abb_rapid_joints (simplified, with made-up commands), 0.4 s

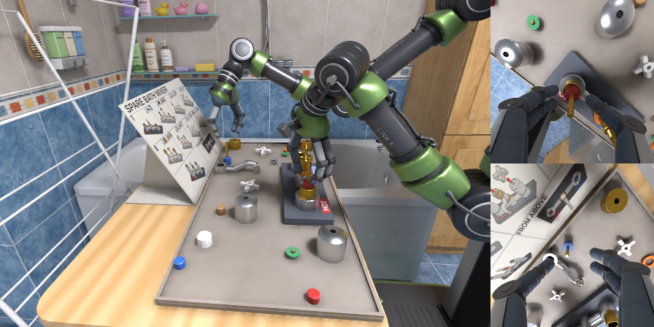R joints 1 41 78 29 -90 139, 722 -182 123, -1 0 -100, -67 -74 1, 53, tips 0 -36 145, 12 34 147, -12 34 147. L joints -12 13 124 25 -105 153, 494 88 120, -2 2 -100, 61 -79 -3, 40, tips 0 28 145, 12 -28 146, -12 -29 146. Torso joints 533. Base. Camera 567 650 406, 11 -90 -43, -99 -11 -3
T_ROB_R: MoveAbsJ [1.3,41.1,77.8,29.0,-90.3,138.6], v10, fine, tool0;
T_ROB_R: g_MoveTo 52.7;
T_ROB_R: Set_thumb [0.0,-35.6,145.4];
T_ROB_R: Set_index [11.5,34.3,146.8];
T_ROB_R: Set_middle [-11.5,34.3,146.8];
T_ROB_L: MoveAbsJ [-12.3,13.4,124.3,24.8,-105.3,153.3], v10, fine, tool0;
T_ROB_L: g_MoveTo 39.7;
T_ROB_L: Set_thumb [0.0,28.2,145.1];
T_ROB_L: Set_index [11.5,-28.0,146.0];
T_ROB_L: Set_middle [-11.5,-29.1,146.4];
Set_torso [532.7];
Set_base [0.0,0.0,0.0];

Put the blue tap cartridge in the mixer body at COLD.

T_ROB_R: MoveAbsJ [0.2,40.6,76.0,28.6,-87.6,138.3], v50, fine, tool0;
T_ROB_R: g_MoveTo 53.1;
T_ROB_R: Set_thumb [0.0,-35.8,145.5];
T_ROB_R: Set_index [11.5,34.6,146.8];
T_ROB_R: Set_middle [-11.5,34.6,146.8];
T_ROB_L: MoveAbsJ [4.0,14.6,119.9,37.2,-109.3,137.6], v300, fine, tool0;
T_ROB_L: g_MoveTo 47.6;
T_ROB_L: Set_thumb [0.0,32.7,145.5];
T_ROB_L: Set_index [11.5,-31.7,146.0];
T_ROB_L: Set_middle [-11.5,-31.9,146.2];
Set_base [0.0,-0.2,0.0];
